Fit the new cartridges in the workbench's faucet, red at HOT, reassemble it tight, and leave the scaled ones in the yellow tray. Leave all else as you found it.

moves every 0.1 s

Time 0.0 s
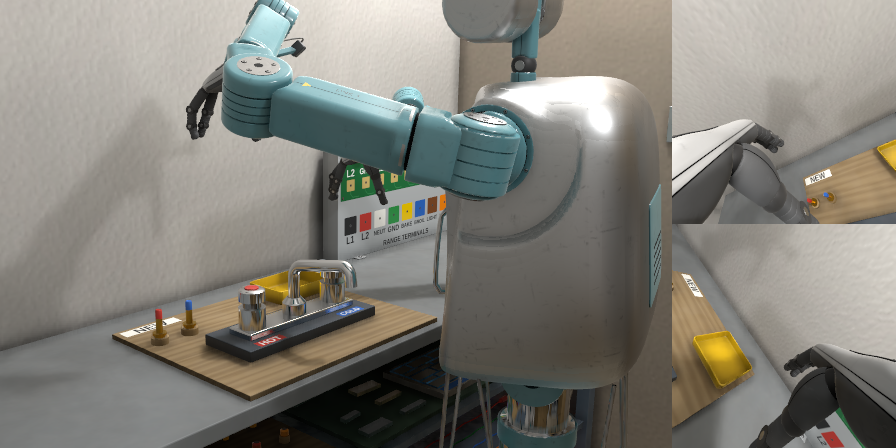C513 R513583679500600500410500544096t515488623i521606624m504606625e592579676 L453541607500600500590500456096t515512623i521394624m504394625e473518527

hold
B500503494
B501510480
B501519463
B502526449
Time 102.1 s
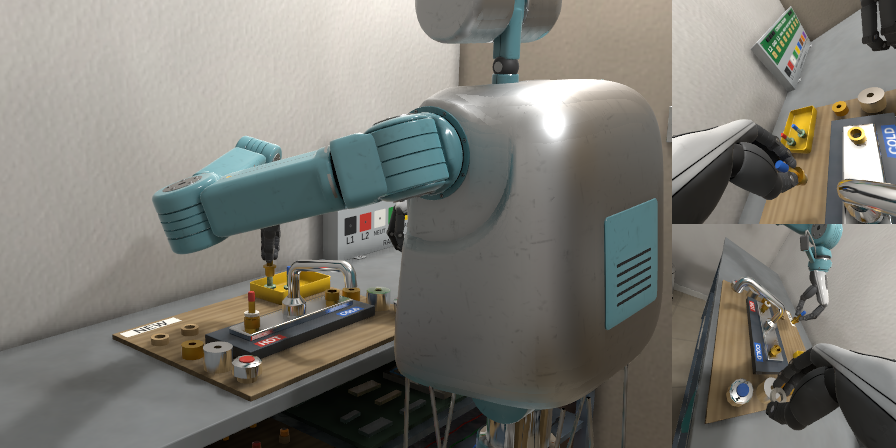C513 R539600634500600500400500494019t516530624i524563626m506564625e628534663 L470598617500600500504500400004t515461624i524442625m506444625e451558523

L551500514t500494499m500503499
L551501512t500493498
L549504511m500504499
Rt500506499 L539511508i499504499m500503498e513507520
L527515505t501494498i499503499
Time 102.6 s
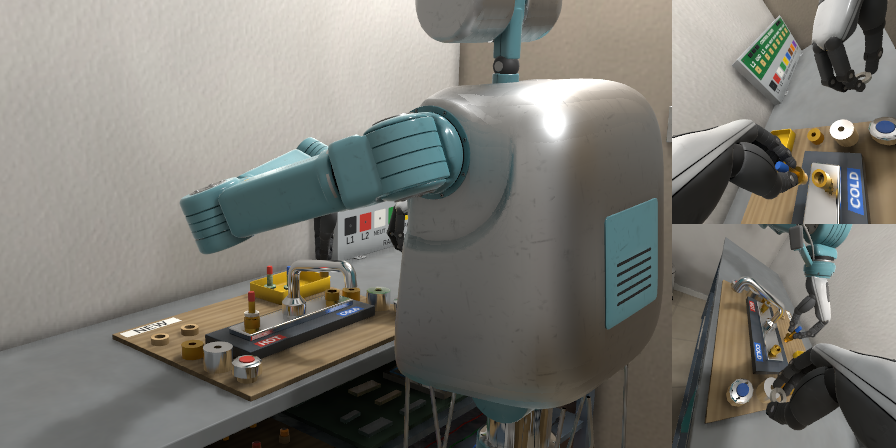C513 R539600634500600500400500494019t516530624i524563626m506564625e628534663 L496601623500600500504500400003t515462624i524443625m506444625e458562536

L514515502t501493498i499504499
L505512501m500503499
L501507500t501495498i499504499
L500503500
Lm500502499
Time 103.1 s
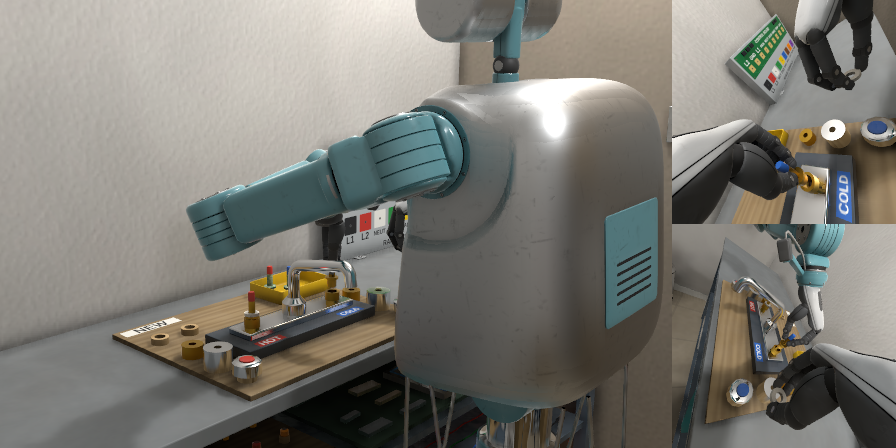C513 R539600634500600500400500494019t516530624i524563626m506564625e628534663 L499606624500600500504500400004t515462624i524443625m506444625e460565538

L499501500i499503499
hold
hold
hold
L501501500
L501503499
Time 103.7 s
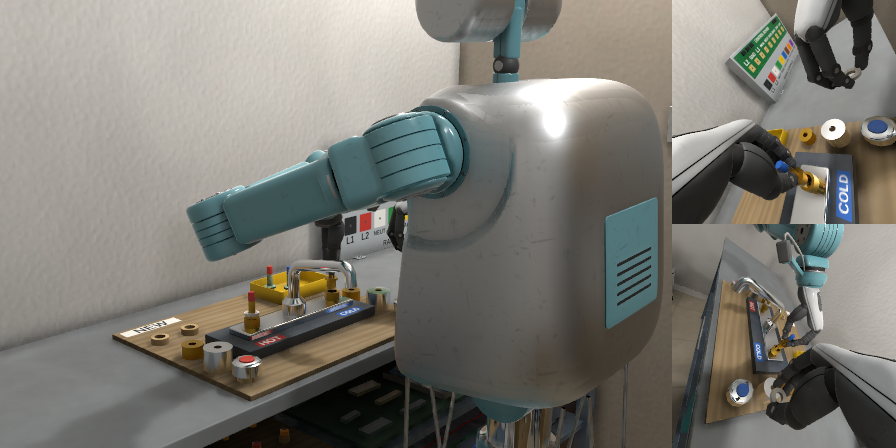C513 R539600634500600500400500494019t516530624i524563626m506564625e628534663 L499606624500600500504500400004t515462624i523443625m506444625e460565538

L501505499
L501506499
L500506499
L500505499
L499505499
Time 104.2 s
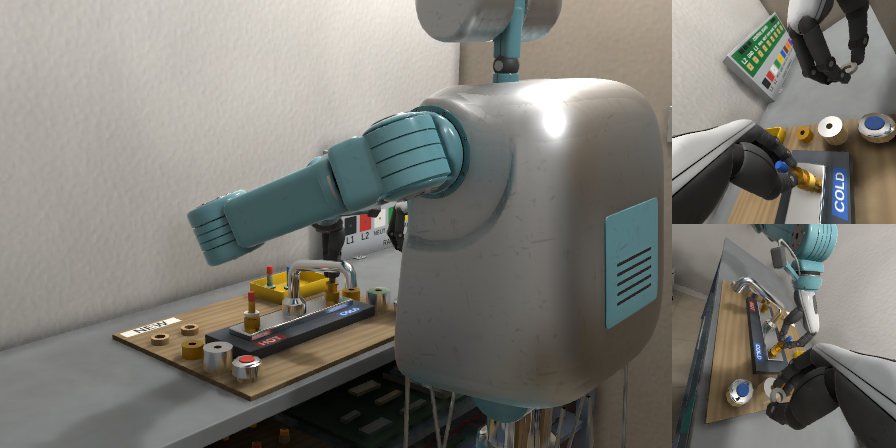C513 R539600634500600500400500494019t516530624i524563626m506564625e628534663 L499609623500600501504501400004t515462624i523443625m506444624e461566537

L499507499
L499508499t500494498i499504498m500502499
L500509499t500493498i499505498m500503499
L500510499t500492498
L500510499
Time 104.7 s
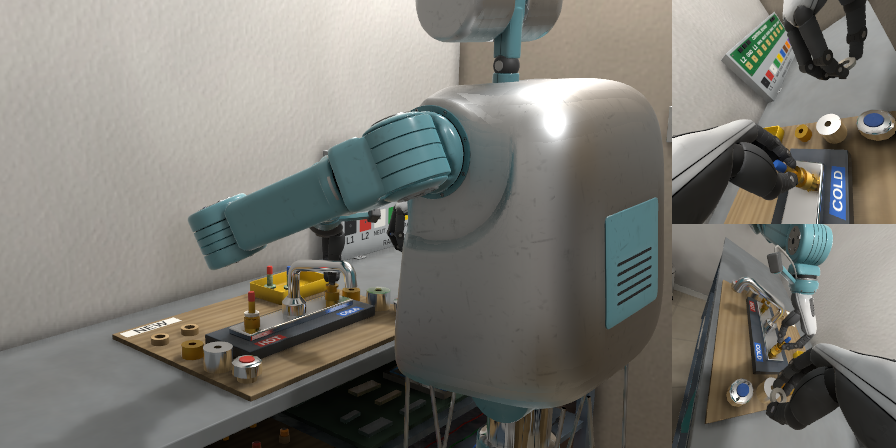C513 R539600634500600500400500494019t516530624i524563626m506564625e628534663 L499611623500600501504501400003t515462624i523443625m506444624e461568536

L500510499
L500511499
L500511499
L499512498
L499512498
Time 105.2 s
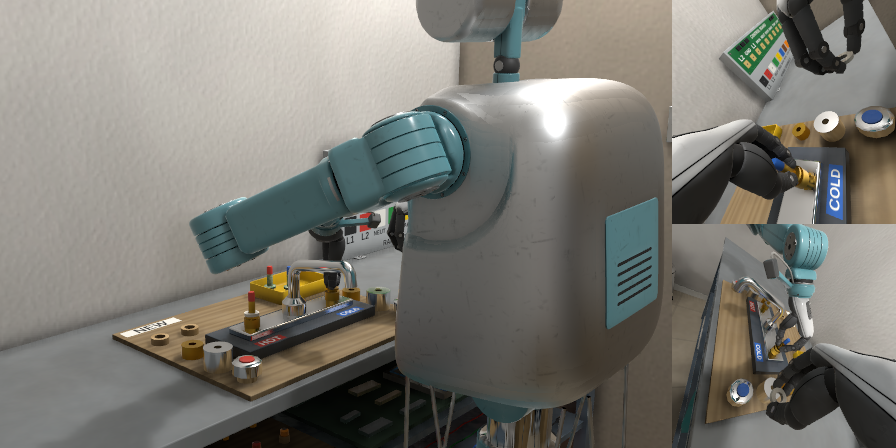C513 R539600634500600500400500494019t516530624i524563626m506564625e628534663 L499614623500600501503501400003t515461624i523443625m506444624e461569536

L499512499
L499512499
L499514498
L499516498
L499518498
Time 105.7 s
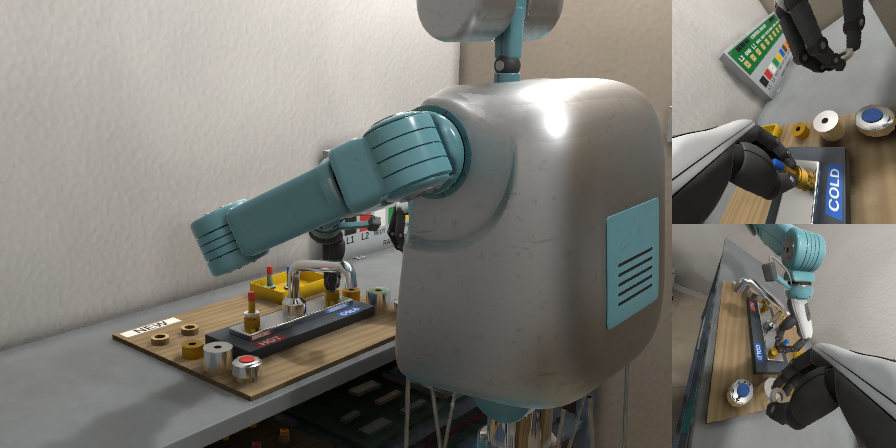C513 R539600634500600500400500494019t516530624i524563626m506564625e628533663 L499614623500600502503502400003t514462624i523444624m506445624e462570535

L499501501500500500500
hold
Rt500507498
hold
hold
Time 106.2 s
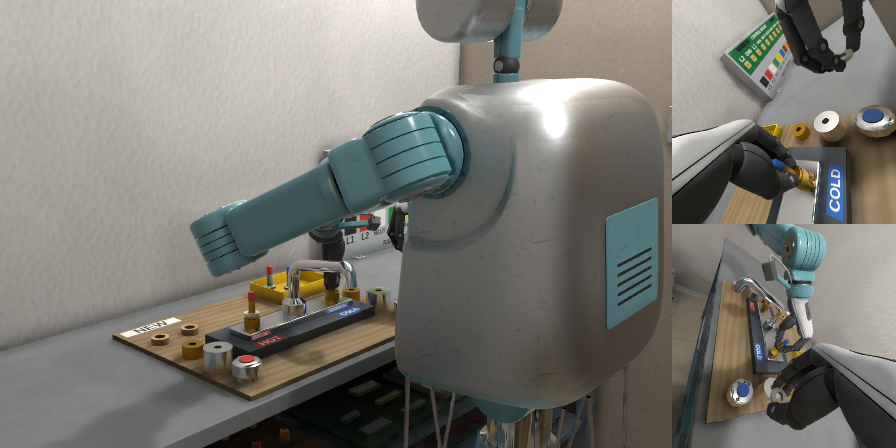C513 R539600634500600500400500494019t515530624i524563626m506564625e628534663 L499614623500600503503503400003t514463624i523444624m506445624e462570535

hold
L500501501499500500500t501492497i500502499
L500500501498500500500t500497499i500501500m500501500
L500499501498500500500t500501500i500499500m500499500
L500497501
L500490501t500501500i500499500m500498500
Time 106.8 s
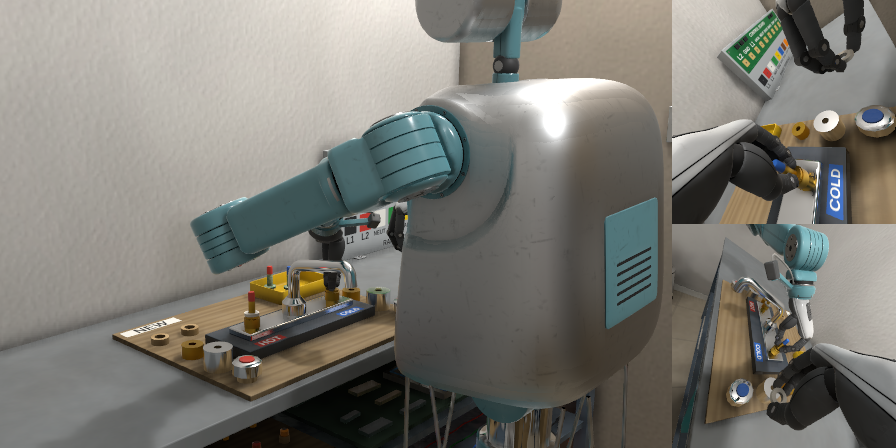C513 R539600634500600500400500494019t515530624i524563626m506564625e628534663 L499614624500600500503500400006t514464624i524443625m506444624e462569536

L500483500t500501500i500498500m500498500
L500476500t500505500i500495500m500495500
R498500500 L498472500t500511500i500489500m500490500
R488499497 L490471498t501515500i500484501m500485501
R475499493 L478473495t501513500i500487501m500486501
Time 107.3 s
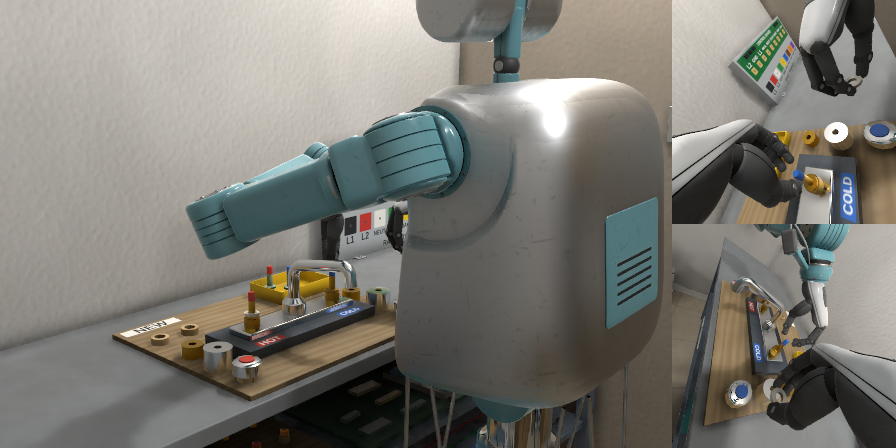C513 R537600634500600500400500494019t515530624i524563626m506564625e625533664 L498601623500600500503500400028t515475624i524431625m506433625e459563537

R460499489 L462482492
R449499487 L452491490t500504500i500497500e484487475
R444500485 L448497485
R445500485t501507498m500496498e439497499 L449499479m500499500
R453501487t501509498i499495499m500495498e448498494 L453500472
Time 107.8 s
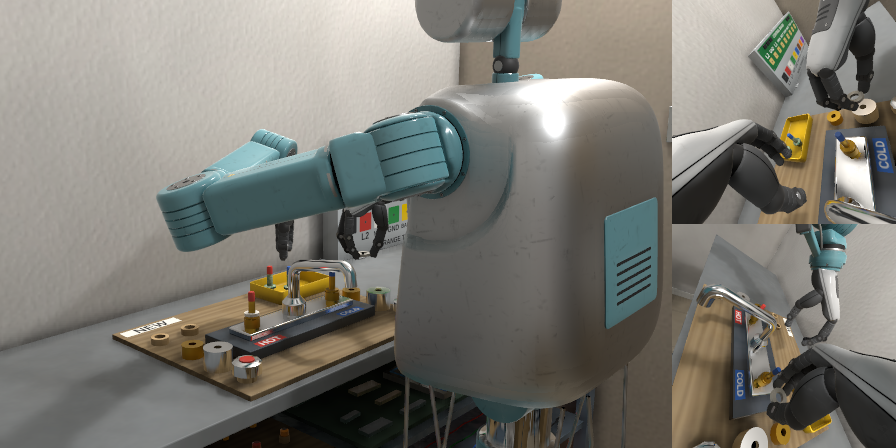C513 R511600627501600500400501494019t515530624i524563626m506564625e594531668 L474596617500600500503500400044t515483624i524424626m506424626e452558524

R462501489t501510497i499495498e460499493 L457500467
R475502493 L462500462
R485503496t501508498i499496499m500496499 L466501457
R494503499t501506499m500497499 L469500455
R499503500i500496499 L471501454
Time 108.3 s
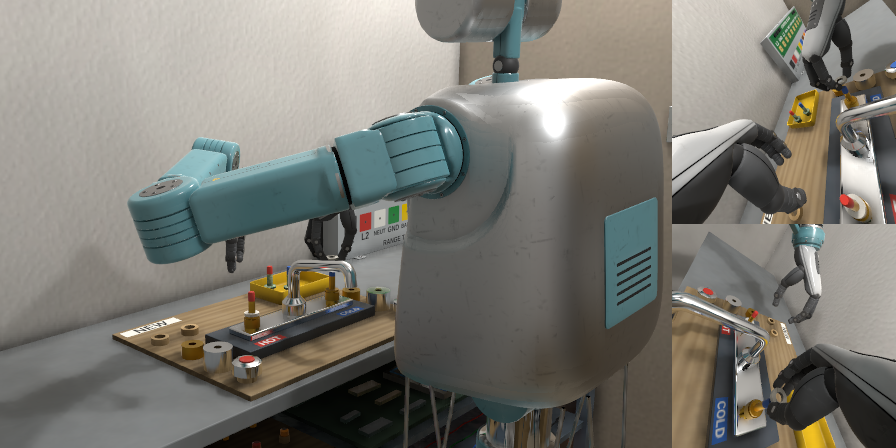C513 R499600624501600500400501494018t515530624i523563626m506564625e581531666 L455596599500600501503501400045t515483624i524424626m506423626e448555501

L471504455
R500501500t501507498 L472510456
L477524464
L483536473
L490539485
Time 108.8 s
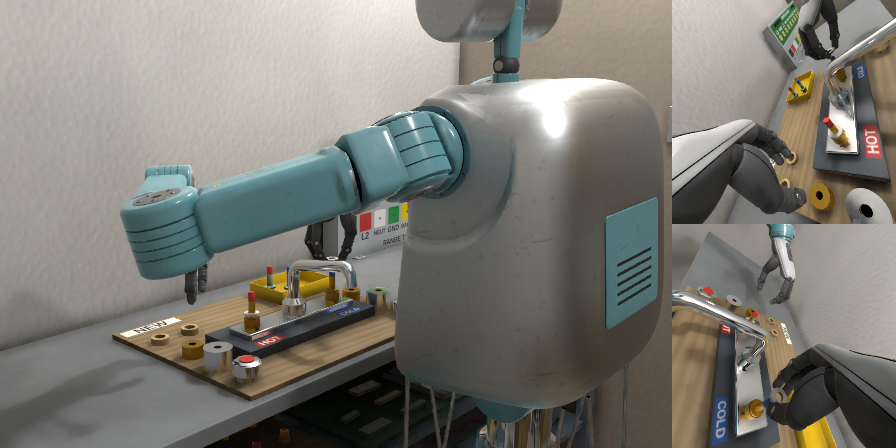C513 R499601624500600500400500494018t515530624i524562625m506564625e581532666 L441603577500600501503501400045t515483624i524424626m506423626e451555481

L496535495e503508498
L500525500e501505503
L500515500
L500507500
L500503500
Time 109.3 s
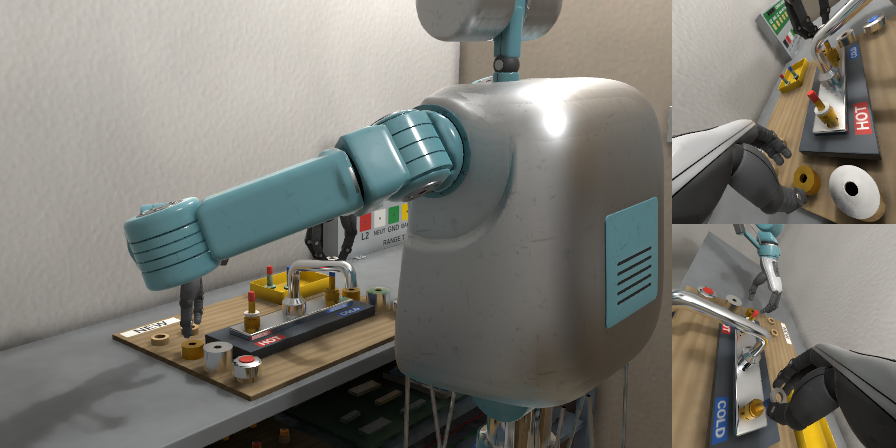C513 R499601624500600500400500494018t515530624i524562625m506564625e581532666 L439616575500600500503500400045t515483624i524424626m506423626e452558481

L500501500
hold
hold
hold
R500507500
R499512501
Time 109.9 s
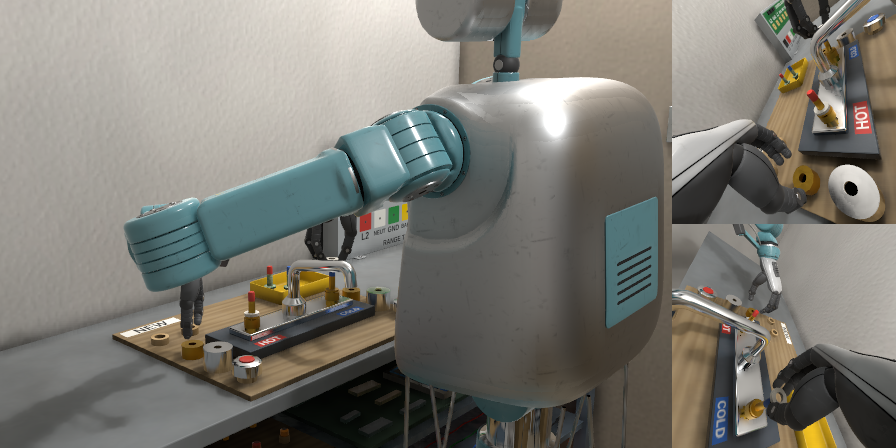C513 R499602624500600500400500494018t515530624i524562625m506564625e581532666 L439617575500600500503500400045t515483624i524424626m506423626e452558481

R499512501
R500508500
R500506500
R500506500
R500509500
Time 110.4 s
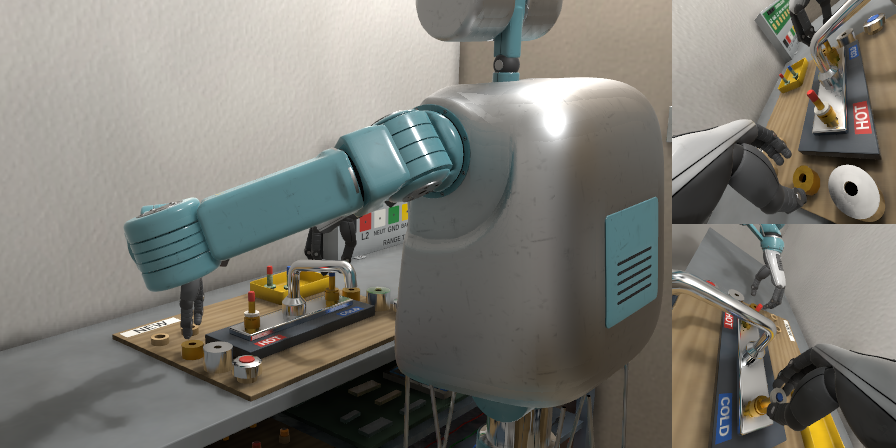C513 R499607624500600500400500494019t515530624i524562625m506564625e580536665 L439617575500600500503500400045t515483624i524424626m506423626e452558481

R500512500
R500514500
R500514500
R500513500
R500510500
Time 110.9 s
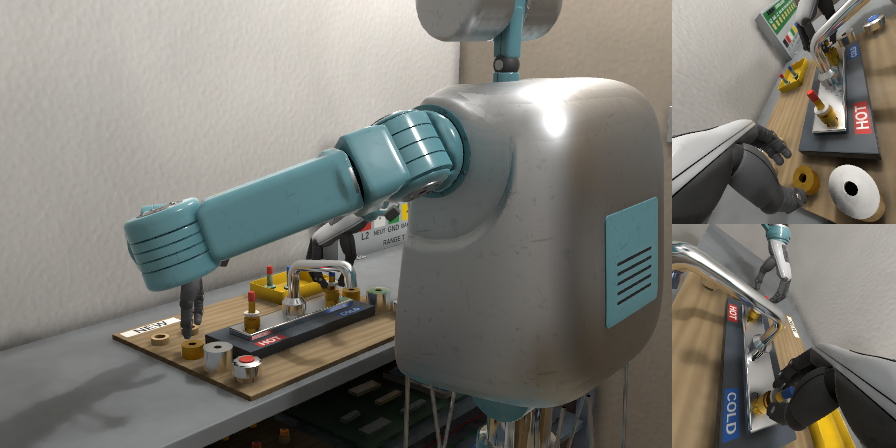C513 R499614624500600500400500494019t515530624i524562625m506564625e579540665 L439617575500600500503500400045t515483624i524424626m506423626e452558481

R500506500
hold
hold
Rt502507498i499497499
Rt502505499i499498499
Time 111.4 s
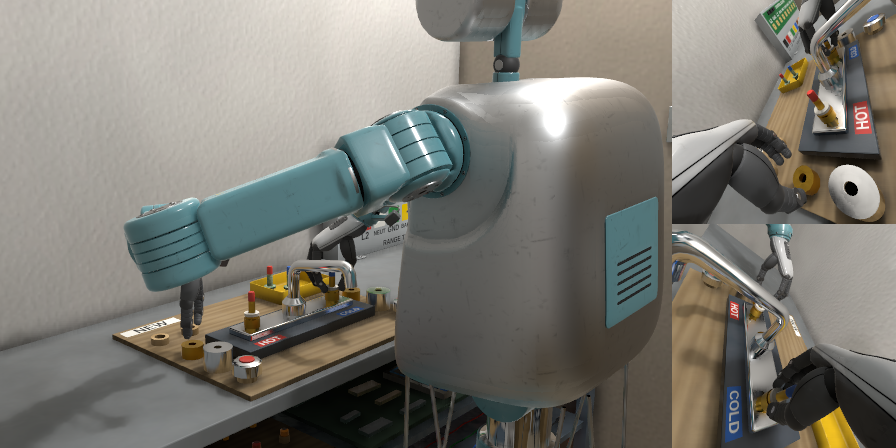C513 R499615624500600500400500494019t515530624i524562625m506564625e579541665 L439617575500600500503500400045t515483624i524424626m506423626e452558481

Rt500502500i500499500m500499500
Rt499499500i501500500m500501500
Rt499499500i500501500m500502500
Rt500498500i500502500m500502500
Rt500498500i500503500m500503500
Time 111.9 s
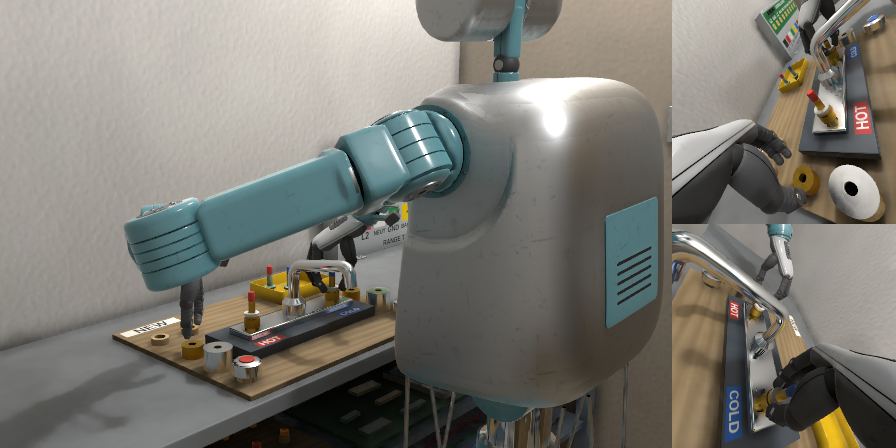C513 R499615624500600500400500494022t515528624i524564625m506566625e579541665 L439617575500600500503500400045t515483624i524424626m506423626e452558481

Rt500495500i500507500m500505500
Rt500496500
hold
hold
hold
R500499500
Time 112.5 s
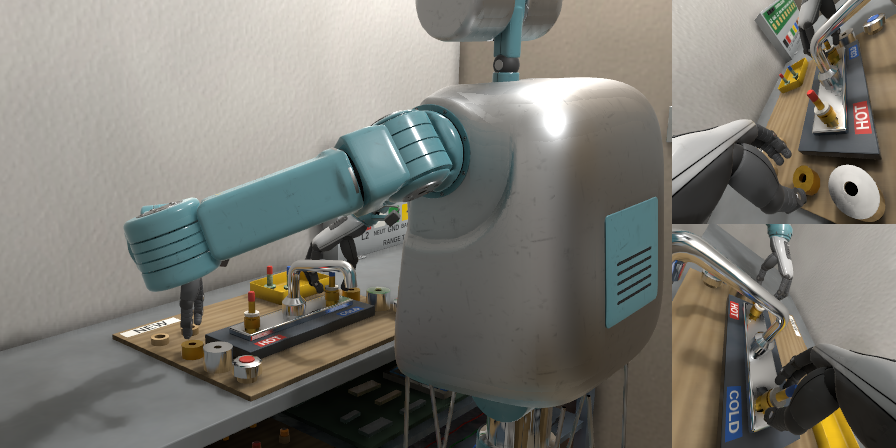C513 R499615624500600500400500494033t515523624i524571625m506571625e579541665 L439617575500600500503500400045t515483624i524424626m506423626e452558481

hold
R500498500
R500496500t500497500i500502500m500502500
R500489500t500494500i500506500m500506500e500490501
R500482500500498500500e502484502
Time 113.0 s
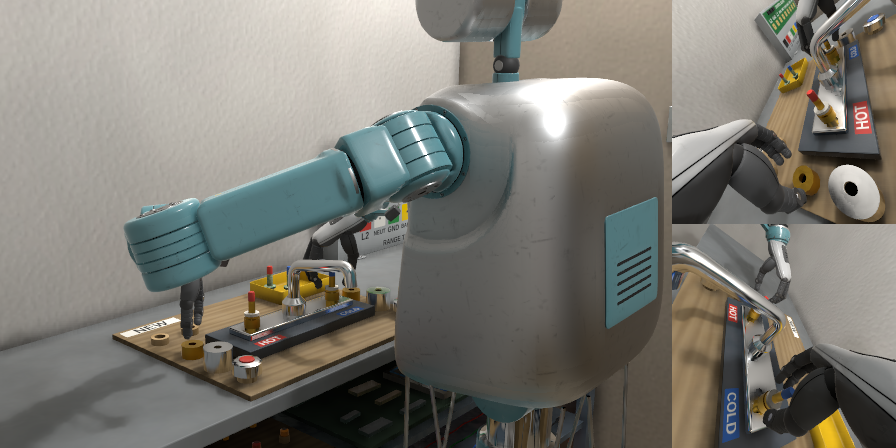C513 R499612624500600500400500494040t515519624i524575626m506575625e579540665 L439617575500600500503500400045t515483624i524424626m506423626e452558481

R500475500500491500500e504477502
R501472502500484500500e504471500
R504476512500481500500t500499500e510471501
R508482525500480500500e518480503
R512491537500481500500
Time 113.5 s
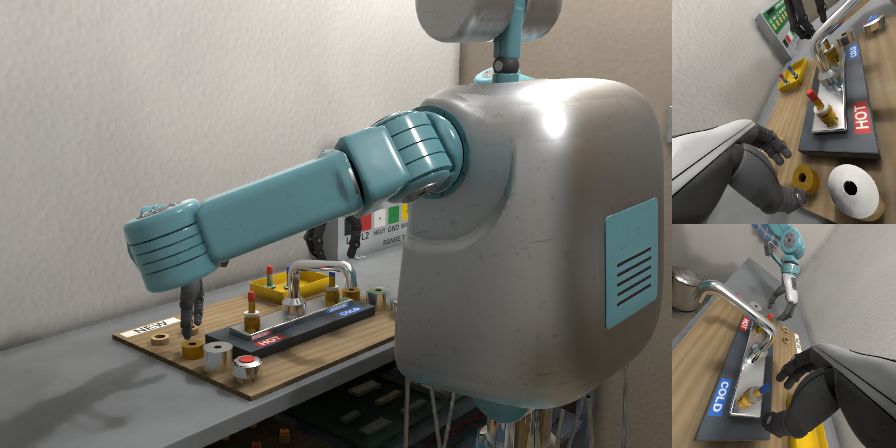C513 R501600631500600501406500465045t515517624i524577626m506577625e585527666 L439617575500600500503500400045t515483624i524424626m506423626e452558481

R515498543499482500500
R516512542499481500500
R514525537500479500500
R509533525500479500500
R505534513500479500500
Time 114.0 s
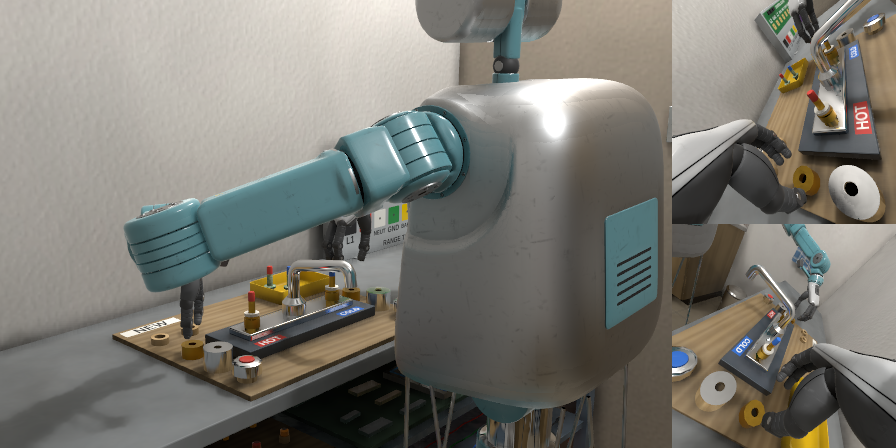C513 R508610649500600499424500435045t515517624i524577626m506577625e593539668 L439617575500600500503500400045t515483624i524424626m506423626e452558481

R502526504501479500500 L500500500
R500517501501480500500e482512495
R499508500501478501500e481507495
R500503500500476500500e479506494
R500500500500474500500
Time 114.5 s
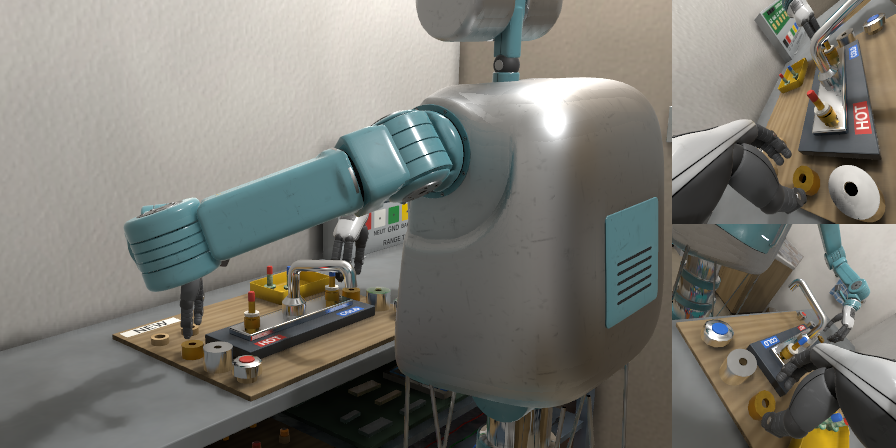C513 R509617650500600500452500412045t515517624i524577626m506577625e584546665 L439617575500600500503500400045t515483624i524424626m506423626e452558481

R500500500500475500500
R500501499500483500500
R500501500501493500500
hold
R500500500
hold
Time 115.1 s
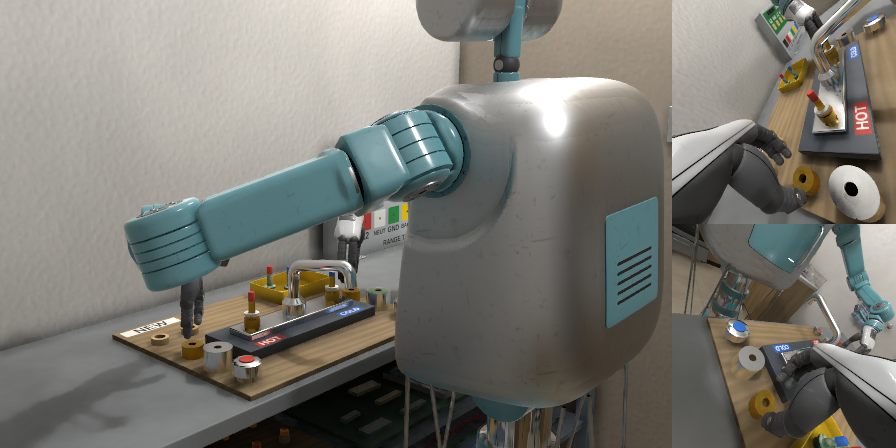C513 R509617650500600500476500403045t515517624i524577626m506577625e577548663 L439617575500600500503500400045t515483624i524424626m506423626e452558481

hold
R500507500i499499500 L500507500m500501500
R500515500 L501515500
R500520500i500499500 L501520500
R500520500t500503500i500497500m500497500 L501520500t500497500i500503500m500503500
